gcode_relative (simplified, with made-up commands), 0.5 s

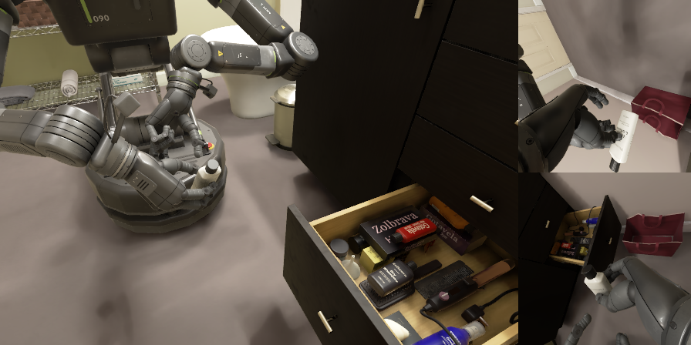R 621 84 547, -46 74 -48, 84 20 -50, 19, tips 15 32 124, 24 66 125, 6 66 125, -10 42 56, -22 42 51. L 553 57 551, 88 7 -47, 19 85 48, 56, tips 15 -11 124, 24 -82 125, 7 -82 125, -10 -40 66, -21 -39 60. Camera 1069 29 920, -73 27 -63, 36 93 -1

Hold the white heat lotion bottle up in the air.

T1 G91 G1 X-5.2 Y-4.2 Z-43.9 A7.4 B-26.1 C-6.0 S4.1
T2 G91 G1 X-1.3 Y4.0 Z-11.3 A21.8 B14.0 C-19.4 S41.9
T2 M100 (thumb) 0.0 -6.0 0.0
T2 M100 (index) -0.9 5.3 0.0
T2 M100 (middle) 0.0 5.6 0.0
